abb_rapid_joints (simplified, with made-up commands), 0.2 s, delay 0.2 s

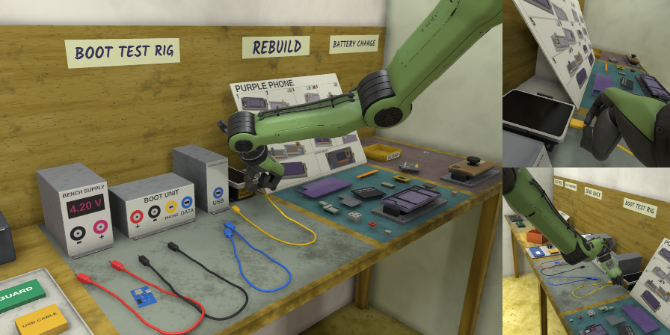R joints 13 36 61 -96 150, 361 -580 38, 19 -32 -93, -92 -38 -5, 0, tips 16 38 106, 19 54 107, 6 45 63, -10 43 56. Torso joints 810. Base. Camera 571 377 426, -19 -93 -32, -98 20 0
MoveAbsJ [12.9,36.2,61.3,-96.1,149.8], v10, fine, tool0;
g_MoveTo 0.0;
Set_thumb [15.5,37.9,106.1];
Set_index [19.5,53.5,107.3];
Set_middle [6.4,45.4,62.6];
Set_ring [-10.2,43.0,56.3];
Set_torso [810.1];
Set_base [0.0,0.0,0.0];

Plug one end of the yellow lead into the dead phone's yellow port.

MoveAbsJ [14.0,36.3,59.4,-94.8,149.0], v40, fine, tool0;
g_MoveTo 0.4;
Set_thumb [17.5,36.5,106.5];
Set_index [18.5,58.1,107.8];
Set_middle [6.4,43.9,71.1];
Set_ring [-10.2,40.4,65.3];
Set_base [-0.2,0.0,0.0];
